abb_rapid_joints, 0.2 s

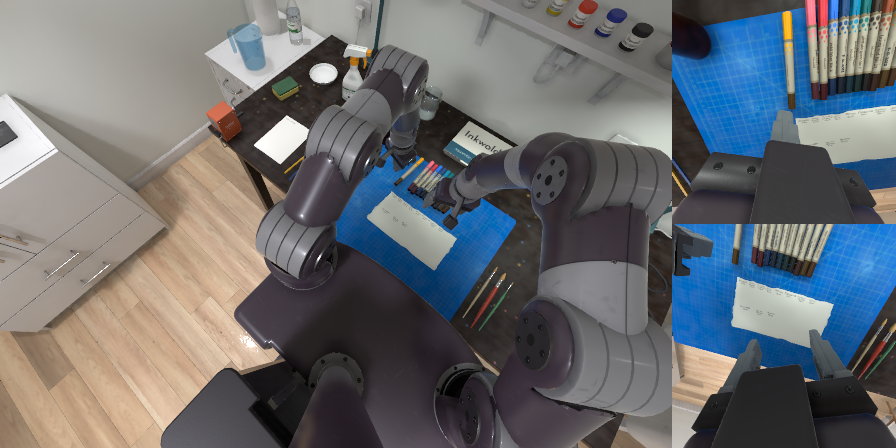R joints -31 35 28 88 12 21 -5, 432 55 198, 8 14 -99, 43 -90 -9, 70. L joints 9 58 20 77 13 18 -39, 529 246 93, 14 -5 -99, -32 -95 0, 0. Torso joints 804. Camera -13 41 895, 29 26 -92, 66 -75 0
T_ROB_R: MoveAbsJ [-31.1,34.6,28.5,87.7,12.1,21.3,-5.0], vmax, fine, tool0;
T_ROB_R: g_MoveTo 70.0;
T_ROB_L: MoveAbsJ [8.6,58.4,20.4,76.6,12.6,17.6,-39.0], vmax, fine, tool0;
T_ROB_L: g_MoveTo 0.0;
Set_torso [803.9];

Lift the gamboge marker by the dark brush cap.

T_ROB_R: MoveAbsJ [-31.0,34.5,28.5,87.8,12.4,21.2,-5.3], vmax, fine, tool0;
T_ROB_L: MoveAbsJ [8.5,58.7,20.3,76.5,12.6,17.5,-38.5], vmax, fine, tool0;
T_ROB_L: g_MoveTo 15.2;
